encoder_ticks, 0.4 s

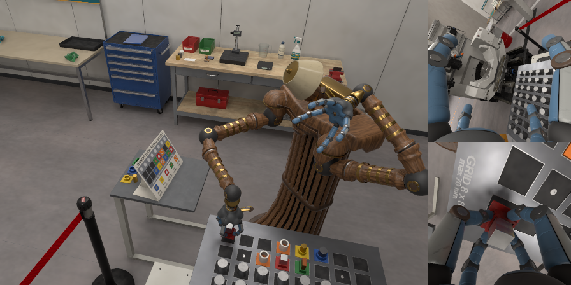R joints 4 88 -96 92 -92 84 -123, 593 178 962, 0 0 -100, 86 51 0, 44, tips 0 -30 178, 32 1 177, -2 34 178, -31 -1 177. L joints 98 112 1 131 -75 100 -39, 337 339 1656, 95 16 -28, 10 -97 -22, 195, tips 0 110 179, 110 0 179, 0 -110 179, -110 0 179. Torso joints 331. Base. Camera 1163 1062 2346, -37 -71 -61, -90 44 3
2097,3049,959,3089,997,3005,645,44,0,-30,178,32,1,177,-2,34,178,-31,-1,177,3159,3321,2064,3542,1190,3187,1609,195,0,110,179,110,0,179,0,-110,179,-110,0,179,331,0,0,2048

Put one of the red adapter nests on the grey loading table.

2213,3083,998,3173,1030,3044,716,29,0,-12,169,8,0,164,1,5,163,-7,0,164,3159,3321,2064,3543,1190,3186,1610,195,0,110,179,110,0,179,0,-110,179,-110,0,179,332,0,0,2048
